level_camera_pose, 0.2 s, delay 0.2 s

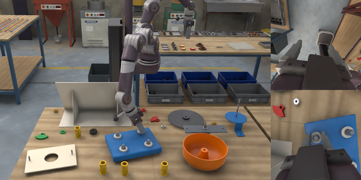R 46 848 1235, 42 90 14, 31 0 -95, 38. L 406 581 2124, 0 100 0, 5 0 -100, 94. Base. Camera 914, 1 45 89, 100 -2 0
R511712559542590514531500405038 L602645781500600500505500400094 B500500500

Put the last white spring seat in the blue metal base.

R511714559542590513531499405028
